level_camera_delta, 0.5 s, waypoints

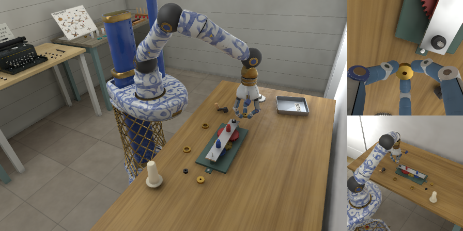R 255 605 851, -1 100 0, -73 -1 69, 22, tips 0 -19 146, 17 9 146, -16 10 146. Base. Camera 1504, -5 57 82, 100 8 0

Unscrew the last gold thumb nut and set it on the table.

R522542516500524500485t500502500i497498499m503498499 B500500500
